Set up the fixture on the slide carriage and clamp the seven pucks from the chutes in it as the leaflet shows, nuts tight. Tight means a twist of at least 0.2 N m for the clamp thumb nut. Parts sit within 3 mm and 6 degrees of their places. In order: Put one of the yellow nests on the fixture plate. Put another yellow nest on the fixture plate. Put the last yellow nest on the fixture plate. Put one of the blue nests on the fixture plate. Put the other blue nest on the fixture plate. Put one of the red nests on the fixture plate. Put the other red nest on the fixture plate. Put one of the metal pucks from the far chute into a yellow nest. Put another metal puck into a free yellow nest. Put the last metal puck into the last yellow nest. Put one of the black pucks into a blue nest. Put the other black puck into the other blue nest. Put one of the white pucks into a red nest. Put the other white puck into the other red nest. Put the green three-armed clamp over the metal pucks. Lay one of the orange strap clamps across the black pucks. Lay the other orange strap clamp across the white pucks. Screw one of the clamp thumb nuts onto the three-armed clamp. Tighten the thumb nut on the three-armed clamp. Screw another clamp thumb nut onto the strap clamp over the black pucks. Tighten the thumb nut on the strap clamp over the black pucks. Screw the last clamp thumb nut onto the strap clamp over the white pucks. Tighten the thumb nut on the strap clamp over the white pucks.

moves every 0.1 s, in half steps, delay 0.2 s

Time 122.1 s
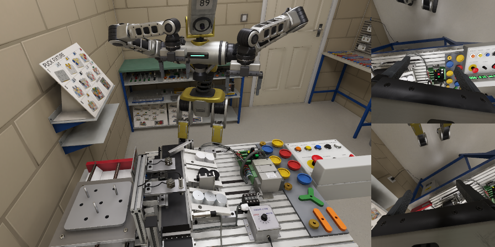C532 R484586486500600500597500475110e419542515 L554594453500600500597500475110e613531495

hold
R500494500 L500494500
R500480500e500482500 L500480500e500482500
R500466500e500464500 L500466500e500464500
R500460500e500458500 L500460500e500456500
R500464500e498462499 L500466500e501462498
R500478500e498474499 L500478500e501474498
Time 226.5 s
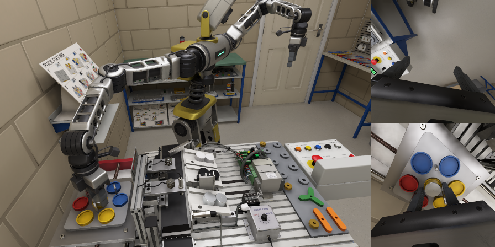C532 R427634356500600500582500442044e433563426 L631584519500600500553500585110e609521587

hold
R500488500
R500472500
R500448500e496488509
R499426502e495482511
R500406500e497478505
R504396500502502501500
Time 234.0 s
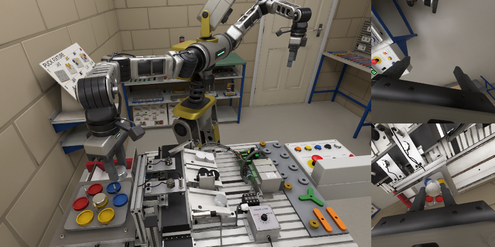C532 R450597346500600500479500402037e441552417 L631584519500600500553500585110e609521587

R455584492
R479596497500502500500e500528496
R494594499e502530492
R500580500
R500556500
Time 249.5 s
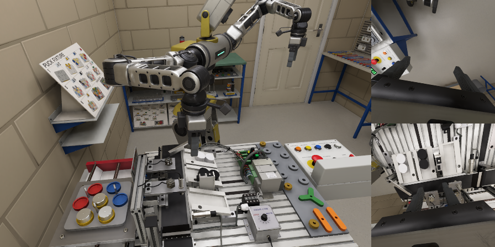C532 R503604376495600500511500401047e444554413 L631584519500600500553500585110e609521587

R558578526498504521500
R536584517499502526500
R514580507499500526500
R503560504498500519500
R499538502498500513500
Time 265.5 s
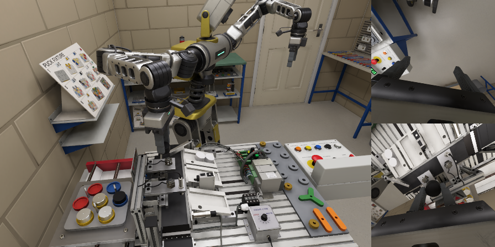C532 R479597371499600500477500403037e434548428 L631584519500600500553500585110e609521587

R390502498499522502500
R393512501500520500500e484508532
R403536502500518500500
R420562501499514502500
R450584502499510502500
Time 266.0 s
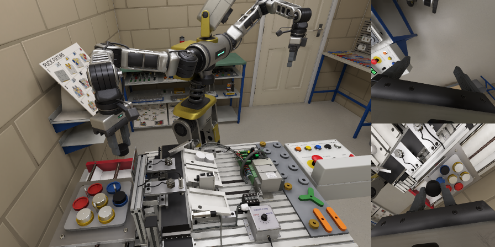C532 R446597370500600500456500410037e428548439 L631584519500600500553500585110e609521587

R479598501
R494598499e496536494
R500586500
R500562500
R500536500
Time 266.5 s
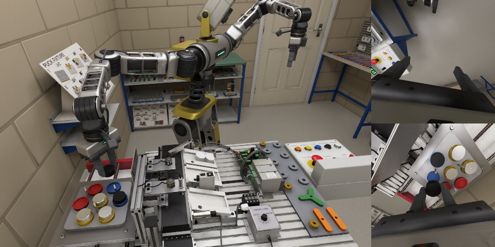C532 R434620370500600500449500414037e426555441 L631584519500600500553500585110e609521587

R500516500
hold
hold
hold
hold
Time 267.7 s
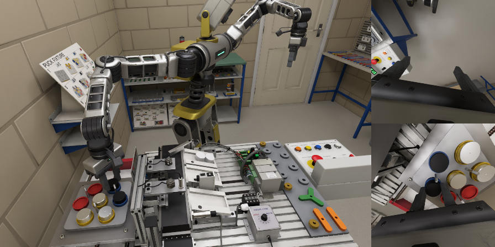C532 R434632370500600500449500414037e427558439 L631584519500600500553500585110e609521587

hold
hold
R500502500500500500510
R500502500500500500507
hold
hold
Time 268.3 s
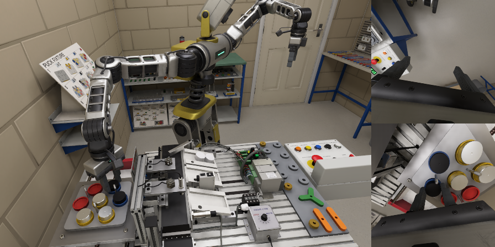C532 R434634370500600500449500414047e427559439 L631584519500600500553500585110e609521587

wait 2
R500490500
R499474502
R499452502
R500430500e498484508
R500412500e498480513
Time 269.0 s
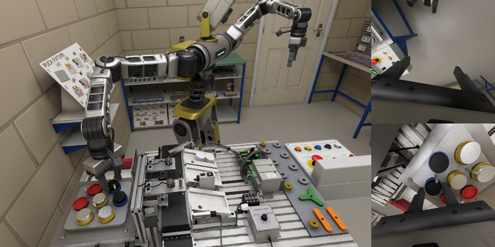C532 R434632370500600500449500414044e427558439 L631584519500600500553500585110e609521587

R503402499e501474507
R513400500500498500500
R528406498500496500503
R556428498500490500500
R583452498503486499500
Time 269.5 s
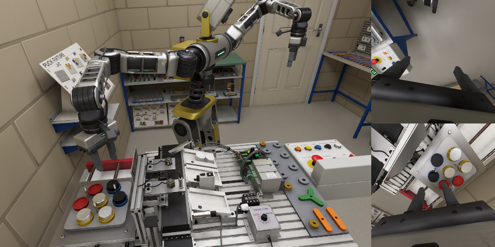C532 R435610370500600500450500414044e427551442 L631584519500600500553500585110e609521587

R598474499503484499500e513498469
R604490501500482500500
R603500508500482500500
R601504516500482500500
R600508524500480500500
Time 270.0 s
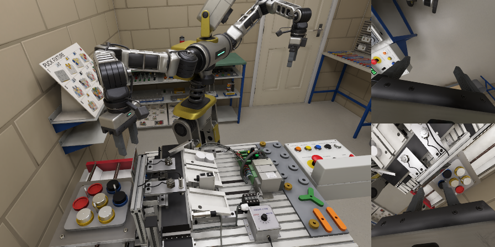C532 R457596370500600500462500408047e430547436 L631585519500600500553500585110e609521587

R598512532502480501500
R594516541501482503500
R588520547501482503500e518512467
R586522553501482503500e519516465
R581526557501482503500e522514464
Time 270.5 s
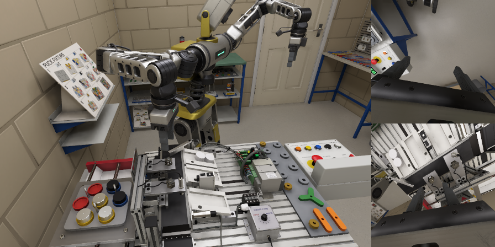C532 R484598377498600500479500402047e434548428 L631584519500600500553500585110e609521587

R577528562501482503500e525514461
R574530563501482503500
R572536562502482505500
R567546559502484510500
R556562549501486516500
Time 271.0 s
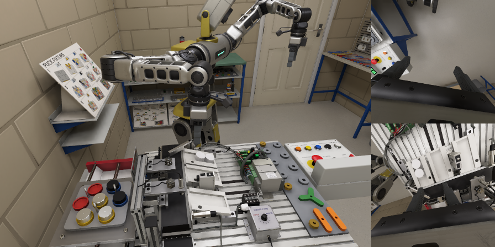C532 R506605393494600499496499400047e441552417 L631584519500600500553500585110e609521587

R542576538498490521500
R522580524499494524500
R507572512499496524500
R500552504498498517500
R497532501499500511500
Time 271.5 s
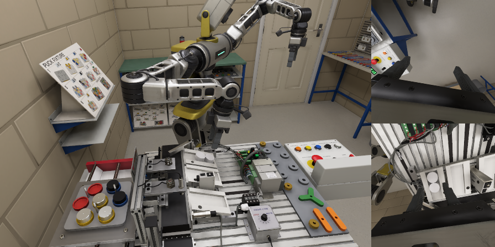C532 R519623405478597498507500400047e460564401 L631584519500600500553500585110e609521587

R498516499499500506500
R500504500
hold
hold
hold
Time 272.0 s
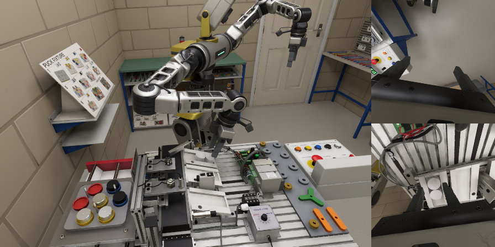C532 R519631406468595498508500400047e466570398 L631584519500600500553500585110e609521587

R496508498
R493518497
R491528496
R490530497
R490526497
R492520498
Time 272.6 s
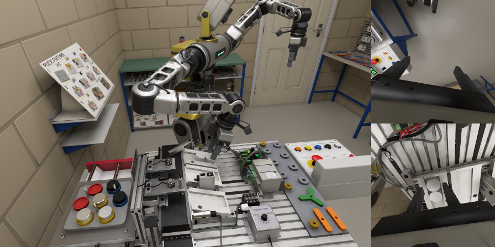C532 R518634405468595497508500400047e465570398 L631584519500600500553500585110e609521587

R496512500
hold
hold
R500498500500500500481
hold
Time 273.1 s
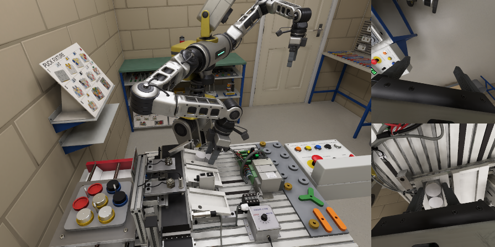C532 R516639405468595497508500400047e464570399 L631584519500600500553500585110e609521587

hold
hold
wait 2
R504490500
R509474500
R515450501500500496500
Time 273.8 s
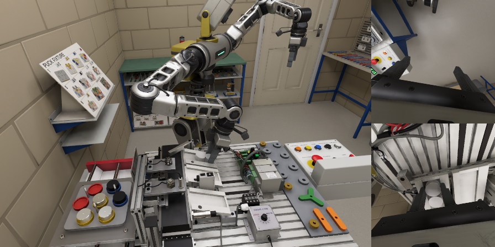C532 R516639405468595497508500400036e464570399 L631584519500600500553500585110e609521587

R517430502502500492500
R510414498502500481500
R500408491502498472500
R476414475503496470500e421440553
R456426459503494475500
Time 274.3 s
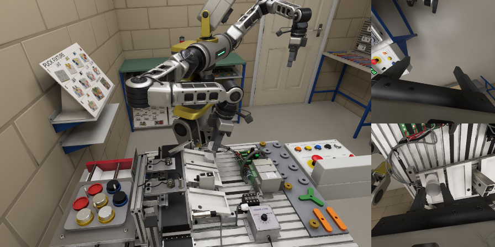C532 R520621405478598498508500400036e461565400 L631585519500600500553500585110e609521587

R438444445503492484500
R428458438502490492500
R422466436500488496500
R421468433499488497500
R420470435499488497500
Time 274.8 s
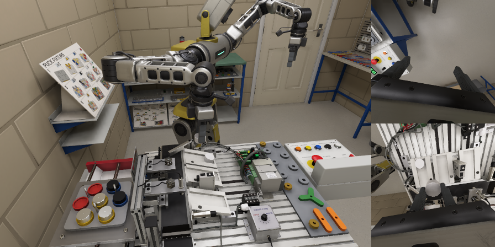C532 R505605391495600500516500401036e441552417 L631584519500600500553500585110e609521587

R422472436499488497500e483500525
R419472438501488498500
R414474443501488498500
R408480451501488498500
R404486460498490499500
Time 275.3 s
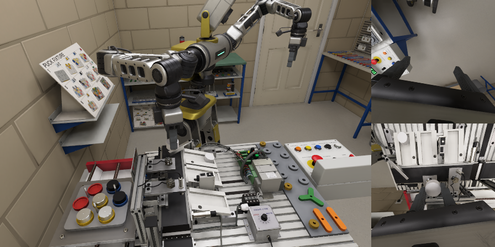C532 R485597375499600500526500403036e435549426 L631585519500600500553500585110e609521587

R399494469498490499500
R397500479500488500500e486504524
R396508490499488502500e486506524
R395516496499488502500e486508524
R396524503499488502500
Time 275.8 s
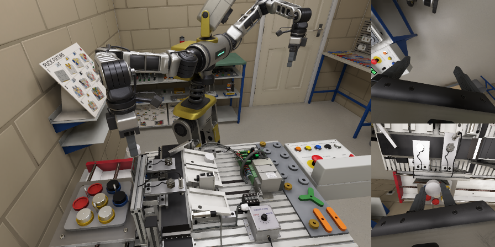C532 R455594365501600500537500407036e431549432 L631584519500600500553500585110e609521587

R400532509500488500500
R406546515500490500500
R415560515499490502500
R432576512499492502500
R452588508e492540507
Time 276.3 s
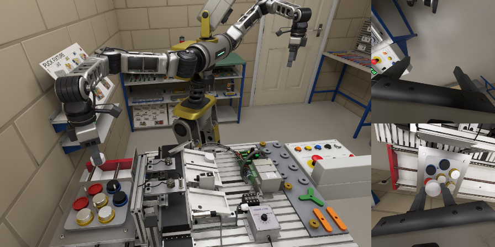C532 R428604367501600500546500411036e428551439 L631584519500600500553500585110e609521587

R473588505500498500500
R490580502
R498556499
R503534499
R502516501
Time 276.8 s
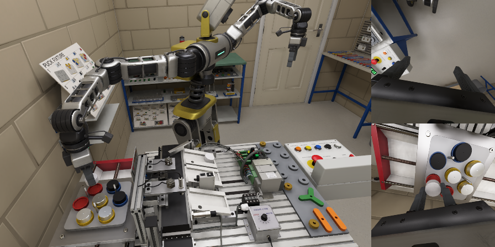C532 R419627369501600500549500413036e426560440 L631584519500600500553500585110e609521587

hold
hold
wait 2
R498506499
R496512498
R498516499
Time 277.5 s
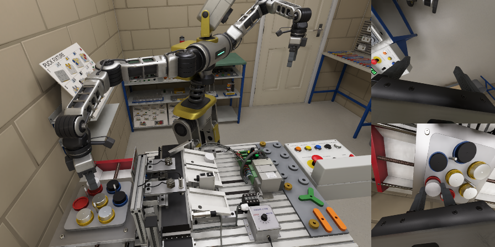C532 R419630369500600500549500413036e426562440 L631584519500600500553500585110e609521587

R500516500
R500514500
R500512500
R500506500
hold
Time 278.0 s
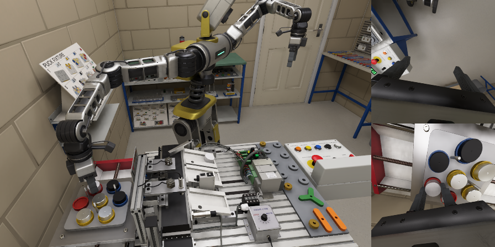C532 R419634369500600500549500413036e427563439 L631584519500600500553500585110e609521587

hold
R500502500500500500510
R500502500500500500508
hold
hold
hold
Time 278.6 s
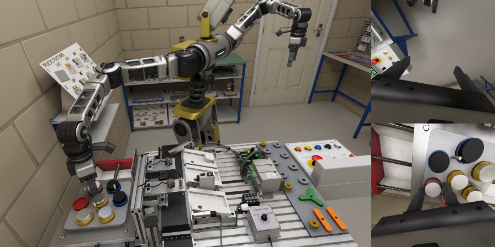C532 R419634369500600500549500413044e427563439 L631584519500600500553500585110e609521587

hold
R500488500
R500474500
R500450500e498484508
R500428500e498478508
R502410501e499472506
R510402498
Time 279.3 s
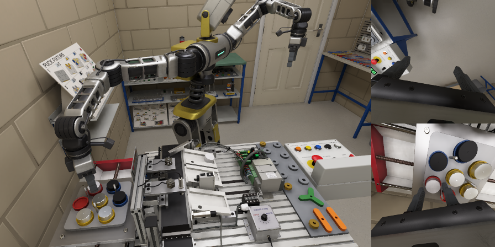C532 R419630369500600500549500413044e426561440 L631584519500600500553500585110e609521587

R534410494502504501500
R558422490502506501500
R580440486500508500500
R592456484500510500500
R598464485500512500500e513492473
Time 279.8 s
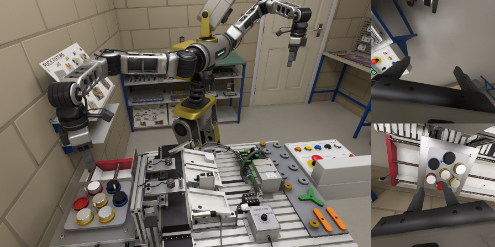C532 R426604368500600500547500412044e427552440 L631584519500600500553500585110e609521587

R600470491500512500500
R603480499501510498500
R603488508501510498500
R603496517500512500500
R601504525500512500500
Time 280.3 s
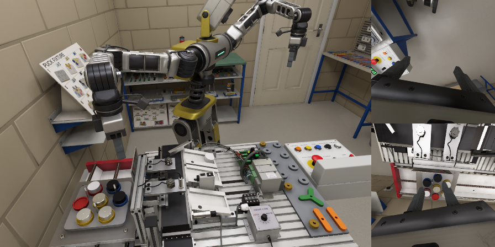C532 R452595365500600500538500407044e431549433 L631584519500600500553500585110e609521587

R597512534500510500500e510508480
R594516541500510500500
R589520550499512502500
R586524557499512502500
R580528561499512502500
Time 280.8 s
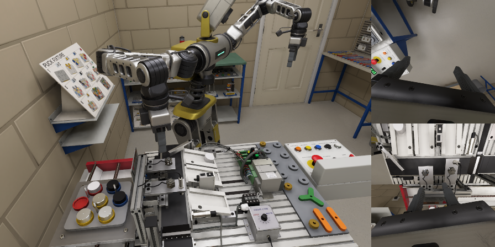C532 R477596371499600500529500404044e434549428 L631585519500600500553500585110e609521587

R576530563501512503500
R575530565501510503500
R576532563500510504500e532520453
R574536563499512506500e543530443
R569544560498510508500
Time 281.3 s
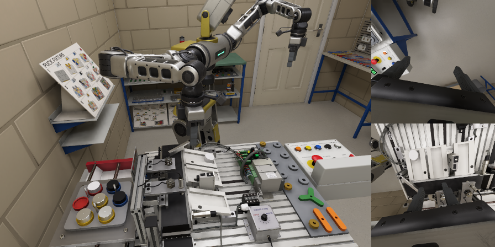C532 R502604389495600499518500402044e439549421 L631584519500600500553500585110e609521587

R555560551499508515500
R543576541498508521500
R525580526497506525500
R510574511498502523500
R500554504500500518500
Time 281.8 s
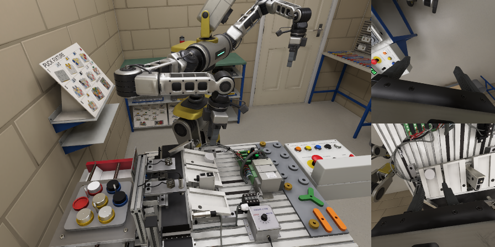C532 R518618404483598498509500400044e456561403 L631584519500600500553500585110e609521587

R497534501498500513500
R498516499
hold
hold
hold
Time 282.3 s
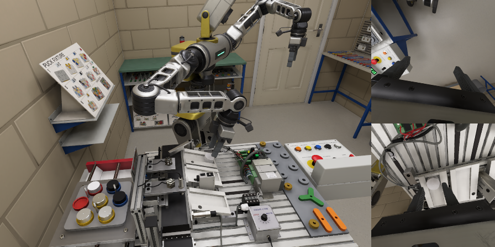C532 R519631406468595497508500400044e466570398 L631584519500600500553500585110e609521587

hold
R496508500
R494518499
R491526500
R489530499
R489526499
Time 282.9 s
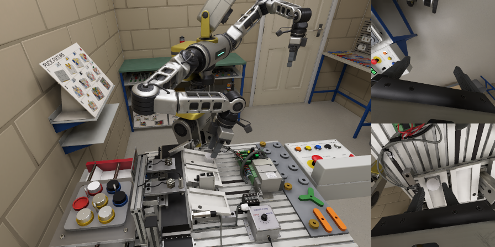C532 R519633406468595497508499400044e465570398 L631584519500600500553500585110e609521587

R492520498
R496510500
R500504500
hold
R500500500502500501484
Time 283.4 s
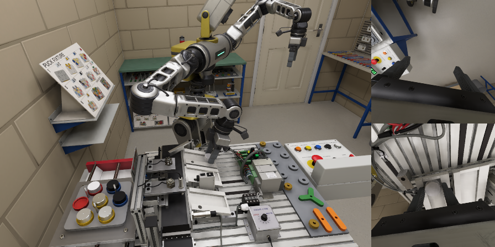C532 R516639406468595497508500400044e464570399 L631584519500600500553500585110e609521587

hold
hold
hold
hold
hold
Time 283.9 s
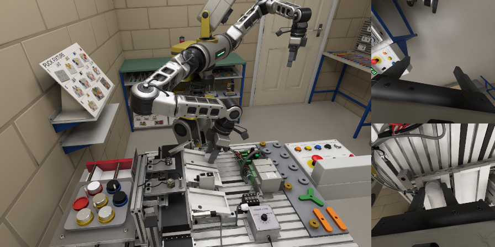C532 R516639406468595498508500400037e464570399 L631584519500600500553500585110e609521587

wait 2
R504488500
R511472501
R517448502500500496500
R517428502500500491500
R509412495501500480500
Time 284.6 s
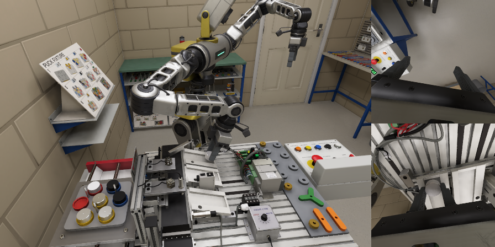C532 R518635406468595498508500400037e465570399 L631584519500600500553500585110e609521587

R497404488503498470500
R473412474503496470500
R450426456502492477500e414440572
R435446442502492486500
R425462435502490492500
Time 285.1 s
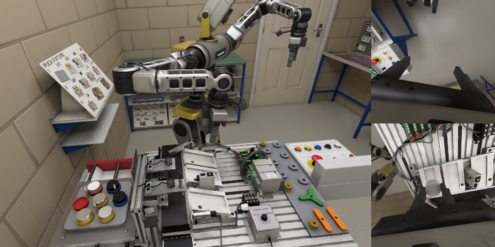C532 R516611401489599498511499401037e452557406 L631584519500600500553500585110e609521587

R419468432502490496500
R421468433500490496500
R421470433500488496500e477494533
R419470432499488497500e484498523
R415472437501490498500e489498517
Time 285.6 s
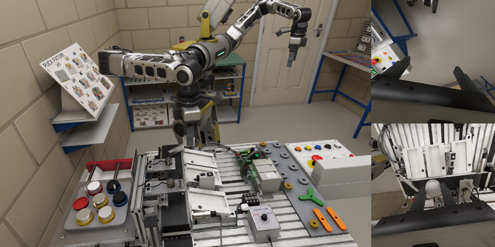C532 R495601384498600500520500402037e437548423 L631584519500600500553500585110e609521587

R410474443501488498500e490500515
R405482452498488499500e489500519
R400488463500490500500e489498519
R396496472500490500500e488500521
R393504477499488502500
